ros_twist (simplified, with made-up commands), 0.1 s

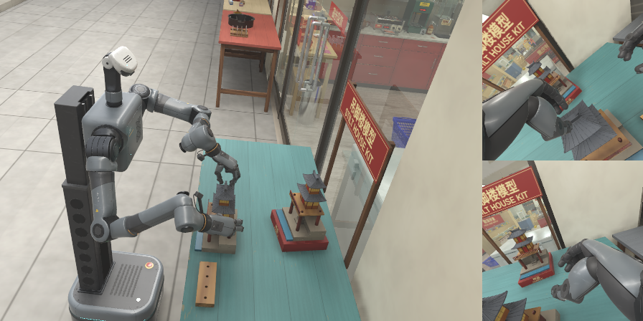R 576 -334 280, 24 78 -58, 96 -29 1, 39, tips 16 19 124, 26 74 124, 6 74 125, -13 40 67. L 539 -138 312, 4 -1 -100, -100 -1 -4, 23, tips 17 -27 123, 25 -67 125, 6 -67 125, -13 -40 66. Base. Camera 561 -1429 1273, 2 84 -55, 99 5 11

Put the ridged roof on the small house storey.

right_twist: {linear: {x: 0.000, y: 0.000, z: 0.000}, angular: {x: 0.00, y: 0.00, z: 0.00}}
right_gripper: {position: 0.039}
right_thumb: {thumb_x: 0.000, thumb_y: 0.000, thumb_z: 0.000}
right_index: {index_x: 0.000, index_y: 0.000, index_z: 0.000}
right_middle: {middle_x: 0.000, middle_y: 0.000, middle_z: 0.000}
right_ring: {ring_x: 0.000, ring_y: 0.000, ring_z: 0.000}
left_twist: {linear: {x: -0.109, y: 0.083, z: 0.146}, angular: {x: 0.00, y: 0.00, z: 0.00}}
left_gripper: {position: 0.024}
left_thumb: {thumb_x: 0.000, thumb_y: 0.000, thumb_z: 0.000}
left_index: {index_x: 0.000, index_y: 0.000, index_z: 0.000}
left_middle: {middle_x: 0.000, middle_y: 0.000, middle_z: 0.000}
left_ring: {ring_x: 0.000, ring_y: 0.000, ring_z: 0.000}
cmd_vel: {linear: {x: 0.000, y: 0.000}, angular: {z: 0.00}}
